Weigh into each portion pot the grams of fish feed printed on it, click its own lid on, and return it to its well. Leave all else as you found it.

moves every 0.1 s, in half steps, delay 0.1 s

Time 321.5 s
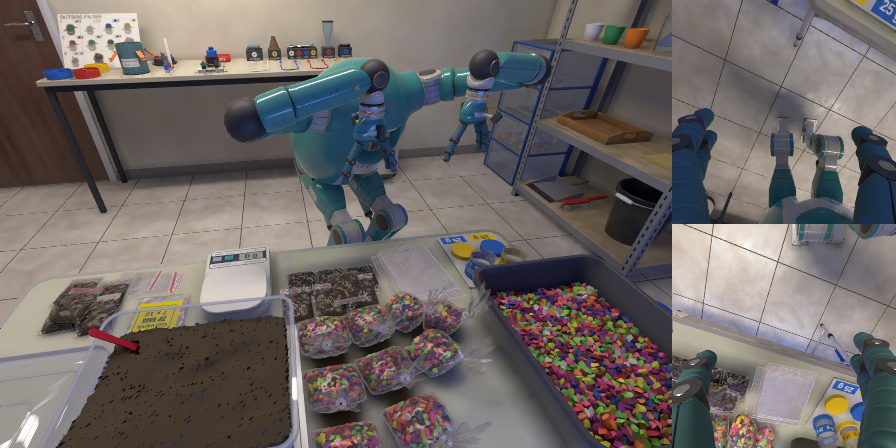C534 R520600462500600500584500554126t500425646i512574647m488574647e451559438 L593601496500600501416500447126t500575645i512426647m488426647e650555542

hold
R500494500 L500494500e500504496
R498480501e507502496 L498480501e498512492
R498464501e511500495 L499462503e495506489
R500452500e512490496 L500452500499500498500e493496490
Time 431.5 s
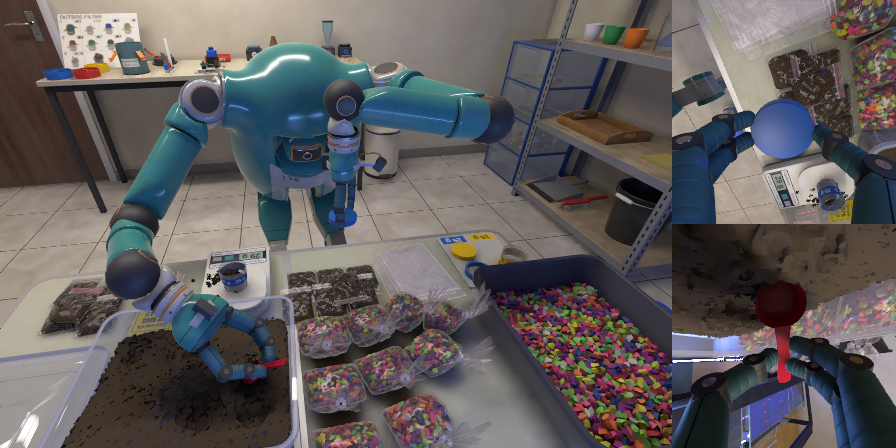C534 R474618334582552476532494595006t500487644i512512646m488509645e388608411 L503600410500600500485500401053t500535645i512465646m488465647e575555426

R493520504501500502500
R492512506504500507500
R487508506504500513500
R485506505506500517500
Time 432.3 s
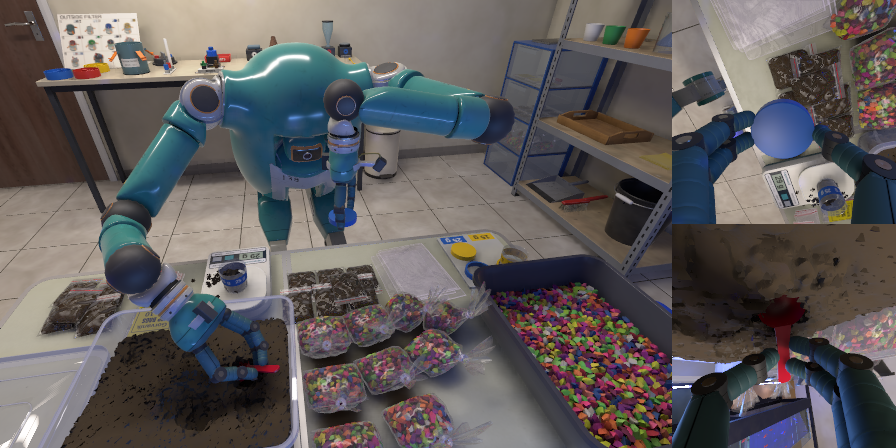C534 R470622336570569481533493594006t500487644i512512646m488509645e386604409 L503600410500600500485500401053t500535645i512465646m488465647e575555426

R509460496514500533500i500478489m500484492
R513448494513500531500
R517442494515500530500
R521448492515500530500
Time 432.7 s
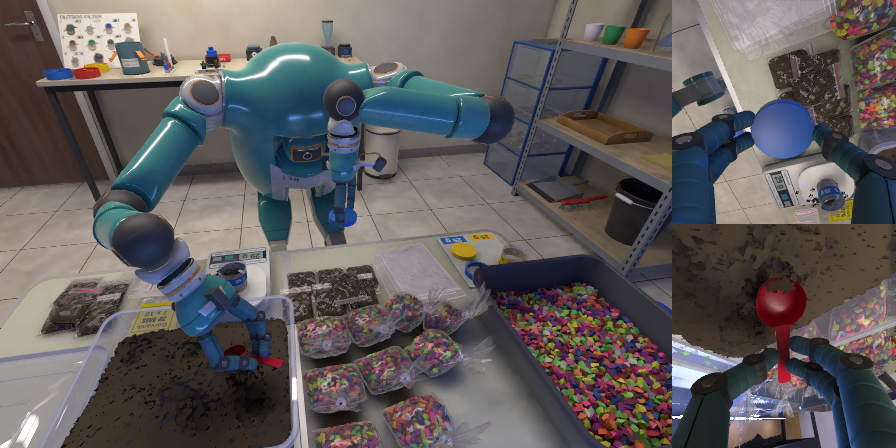C534 R471614336552585488535491593006t500487644i512512646m488509645e393592398 L503600410500600500485500401053t500535645i512465646m488465647e575555426

R521456492512500528500
R513466496506500517500
R506478499
R500490500
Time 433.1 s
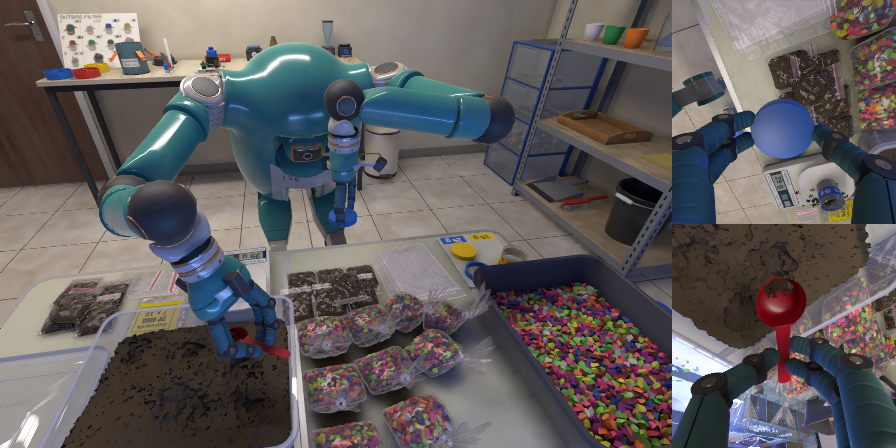C534 R474605335537593495536491593006t500487644i512512646m488509645e404580390 L503600410500600500485500401053t500535645i512465646m488465647e575555426

R500496500500500500500
hold
hold
hold
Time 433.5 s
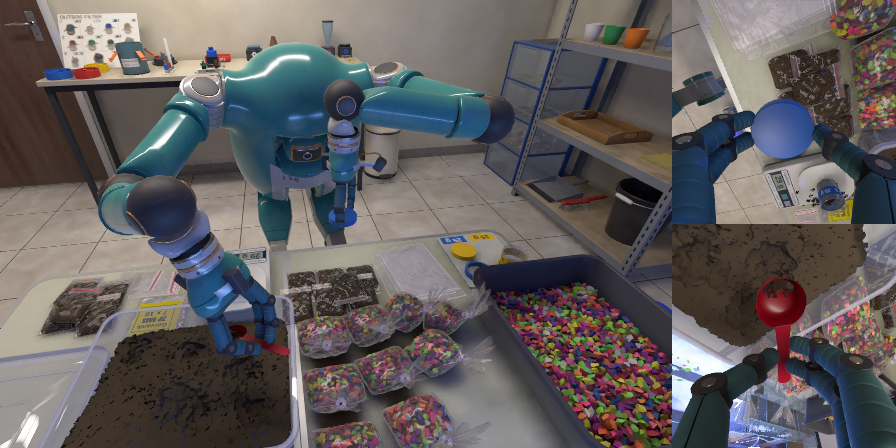C534 R474604335537593495537491593006t500487644i512512646m488509645e405579389 L503600410500600500485500401053t500535645i512465646m488465647e575555426

R500504504501496497500
R498510510501490493500m500485493
R497516517503482487500
R496522522505476484500
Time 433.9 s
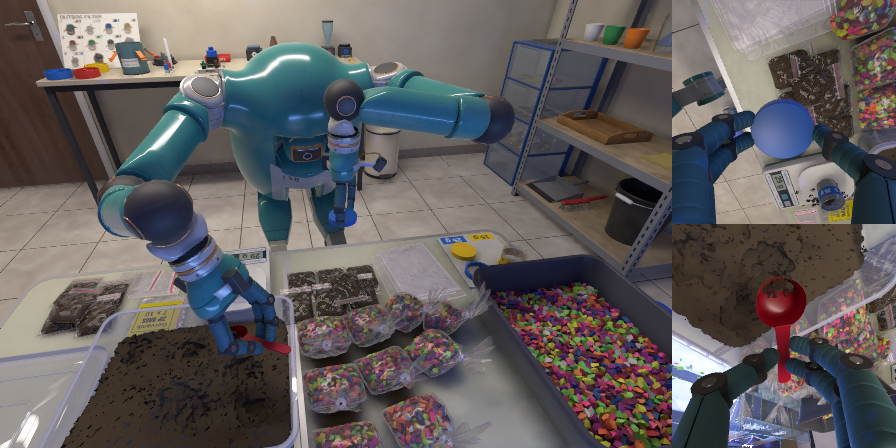C534 R474605336540591497531489594006t500487644i512512646m488509645e404580390 L503600410500600500485500401053t500535645i512465646m488465647e575555426

R496526527505472479500
R496528529505472479500
R497528530505470479500
R497528530505470479500
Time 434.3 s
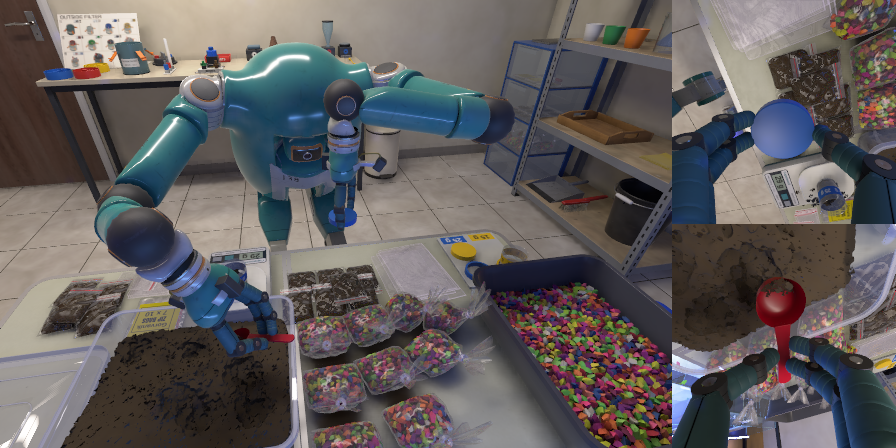C534 R474611342552585510510482598006t500487644i512512646m488509645e400586393 L503600410500600500485500401053t500535645i512465646m488465647e575555426

R497526526504474482500
R498524519503480487500i500477488
R499522512503488492500
R501520506t500517492m500482491
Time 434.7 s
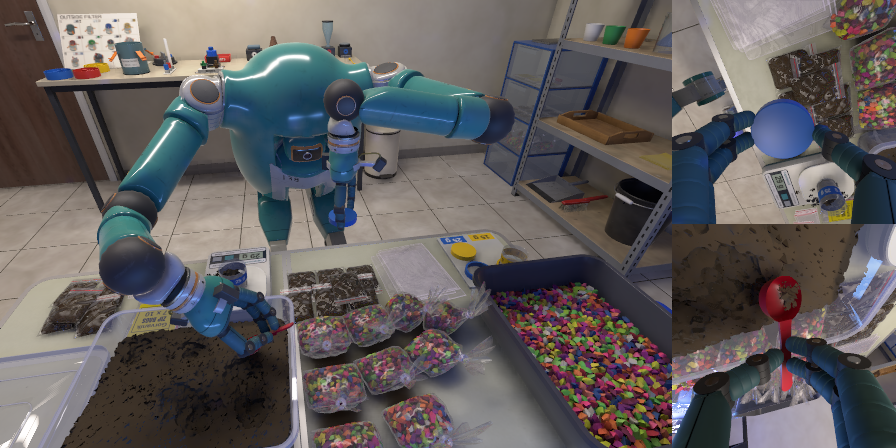C534 R473616347559578522490480597001t500492642i512510646m488510646e399591396 L503600410500600500485500401053t500535645i512465646m488465647e575555426

R501518502500498500500t500514494i500478488m500481490
R500516500
R498516501
R498516501
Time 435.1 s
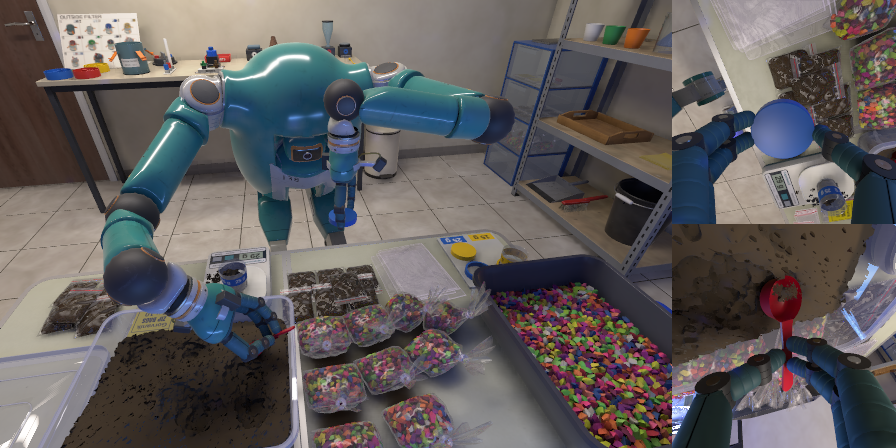C534 R474619348559577523489480597000t500493642i512510646m488510646e399593396 L503600410500600500485500401053t500535645i512465646m488465647e575555426

R500512500
R502508499
R500504500
Rt500513494m500480489
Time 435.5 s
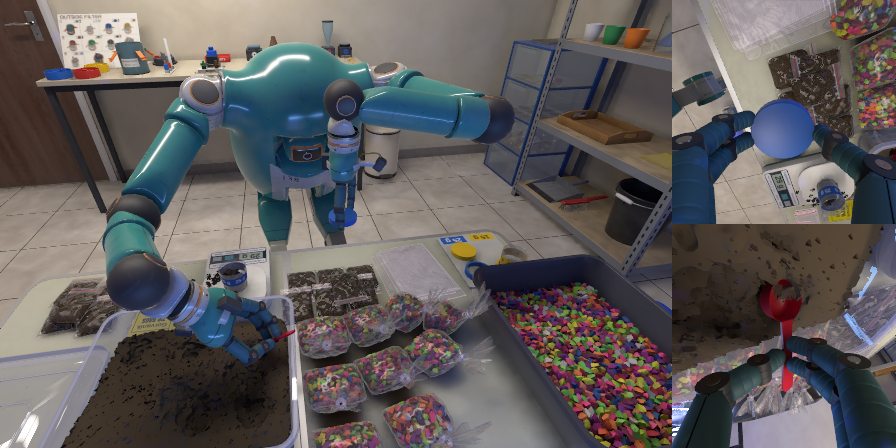C534 R474622348559577523489480597000t500493642i512510646m488510646e399594397 L503600410500600500485500401053t500535645i512465646m488465647e575555426

hold
hold
hold
hold
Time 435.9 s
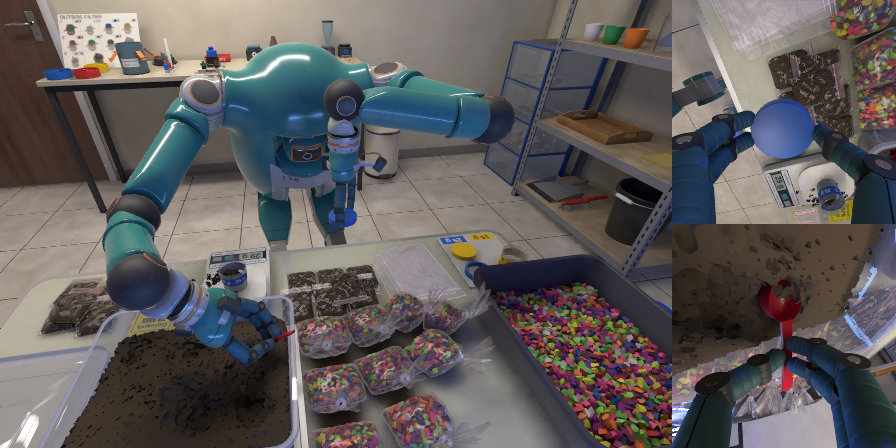C534 R473622348559577523489480597000t500493642i512510646m488510646e399594397 L503600410500600500485500401053t500535645i512465646m488465647e575555426

hold
Rt500507497i500488494m500489495
Rt500501500i500499500m500501500
Rt500498500i500502500m500502500
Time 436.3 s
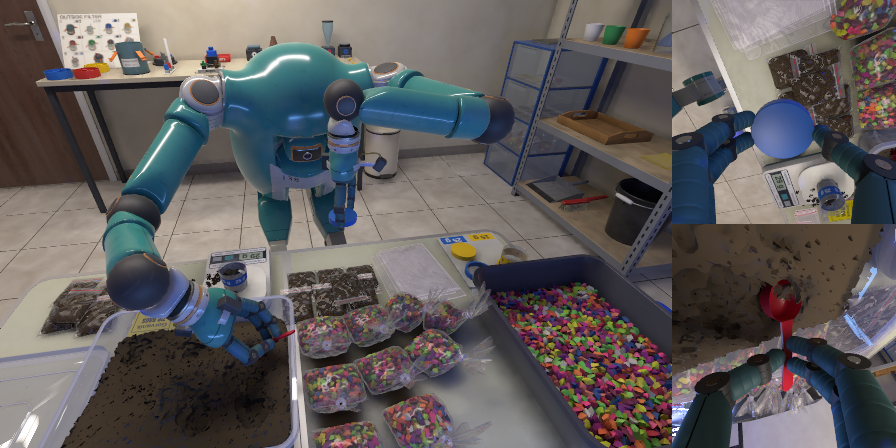C534 R473622348559577523489480597001t500492642i512511646m488510647e399594397 L503600410500600500485500401053t500535645i512465646m488465647e575555426

Rt500497500i500503500m500503500
Rt500496500i500504500m500504500
Rt500493501i500506500m500507500
Rt500493502i500506500
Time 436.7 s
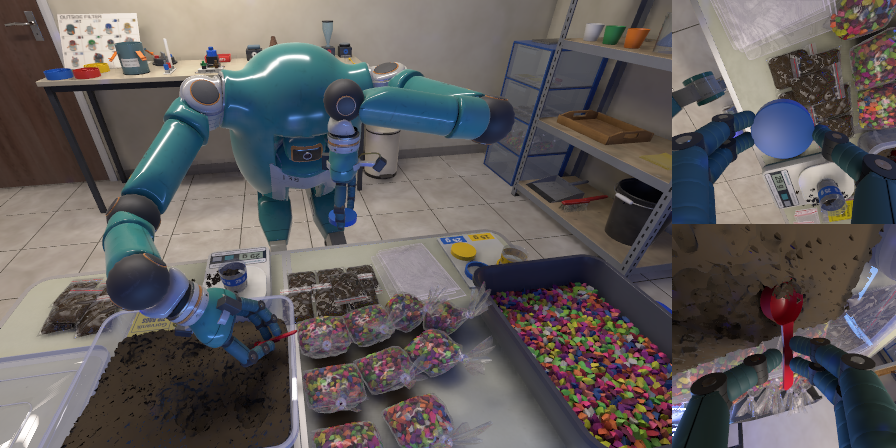C534 R473622348559577523489480597008t500489643i512514646m488513647e399594397 L503600410500600500485500401053t500535645i512465646m488465647e575555426

Rt500494502i500504500
Rt500496502
Rt500497501
hold
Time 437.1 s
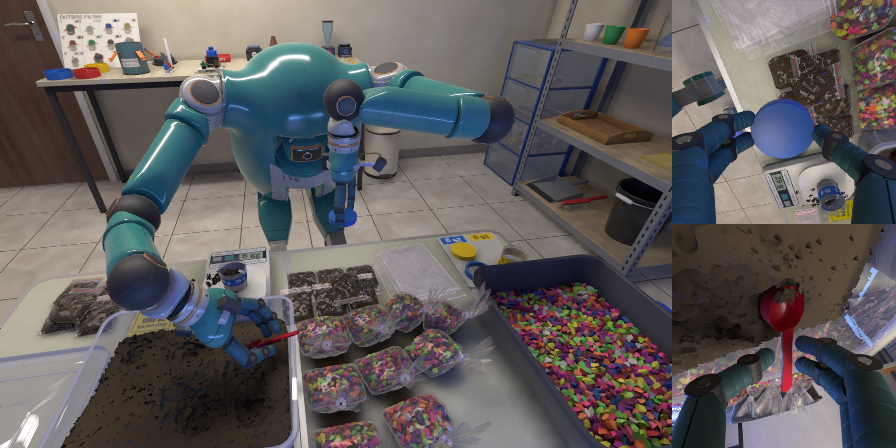C534 R473622348559577523489480597019t500482645i512519646m488518647e399594397 L503600410500600500485500401053t500535645i512465646m488465647e575555426

hold
hold
hold
hold
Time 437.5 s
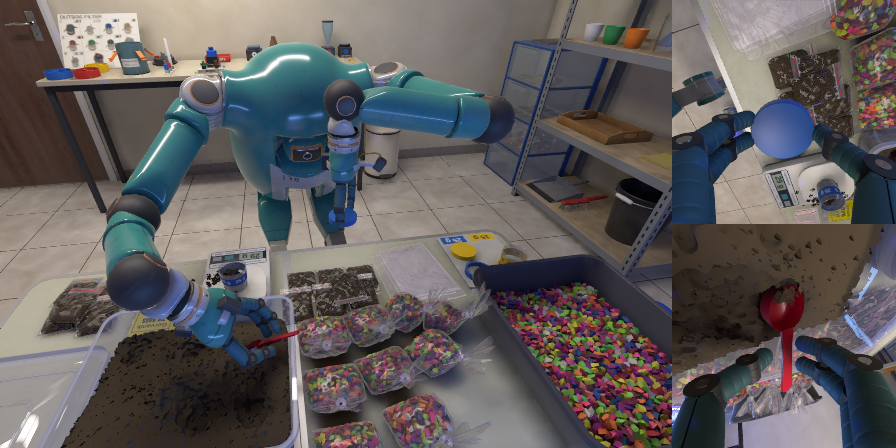C534 R473622348559577523489480597021t500481645i512519646m488518647e399594397 L503600410500600500485500401053t500535645i512465646m488465647e575555426

hold
hold
hold
hold
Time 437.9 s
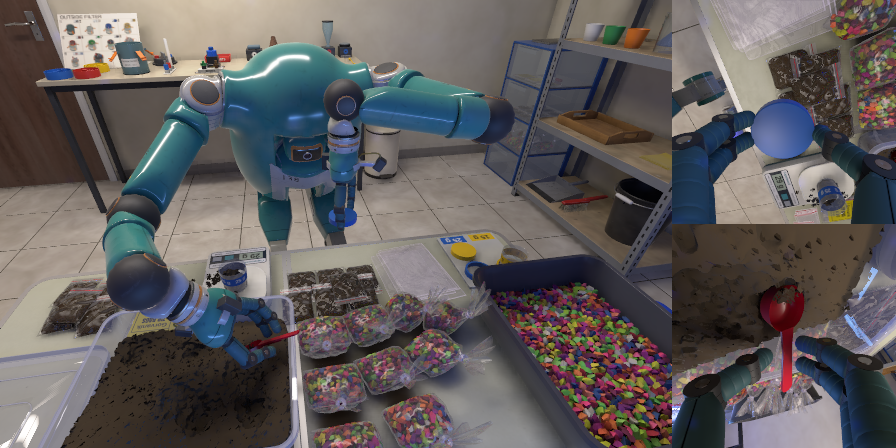C534 R473622348559577523489480597021t500481645i512519646m488518647e399594397 L503600410500600500485500401053t500535645i512465646m488465647e575555426

R500500500496504500500i500499500 Lt500485498i500511499m500514497
R501500502488508504500
R500500504479512508500
R501498506473516509500
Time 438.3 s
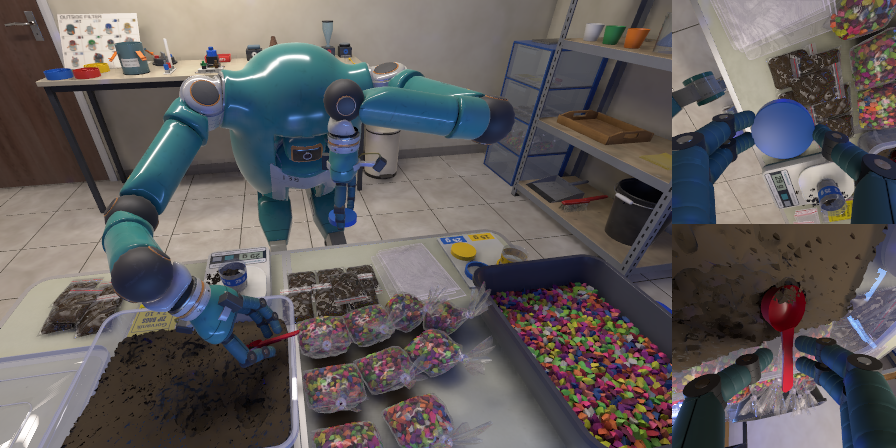C534 R473622348559579516493485599021t500481645i512518646m488518647e397595398 L503600410500600500485500401053t500536646i512465647m488465646e575555426

R502498508469520509500 Lt500486497i500510498m500512497
R502498508466520508500 Lt500487497i500509498
R504498509464520509500 Li500509499m500511498
R504498509465522511500 Li500508499
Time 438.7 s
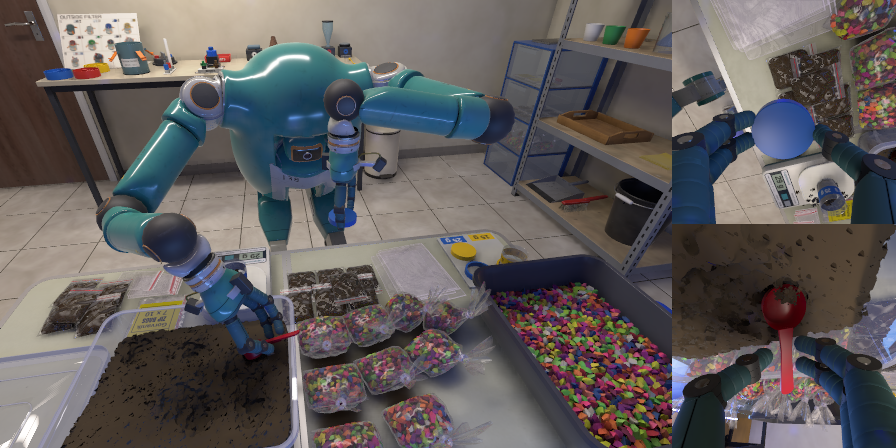C534 R474622349554584488508509599020t500481645i512518646m488518647e389598403 L503600410500600500485500401053t500536646i512466647m488465646e575555426

R504500509467520510500 Lt500485497i500509499m500512498
R502500508470518508500 Li500510499
R503500505476514505500 Lt500485497
R502500504484510504500 Li500511498
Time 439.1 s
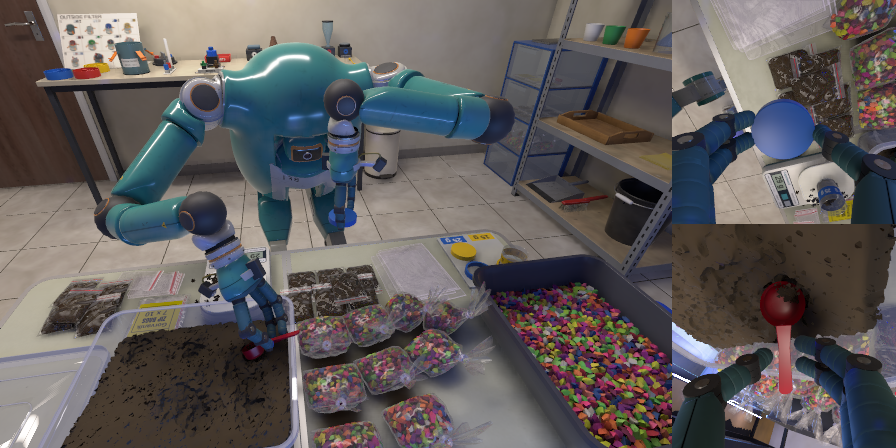C534 R474622350545582464519530593020t500481645i512518646m488518647e385600406 L503600410500600500485500401053t500536646i512465647m488465646e575555426

hold
hold
hold
hold
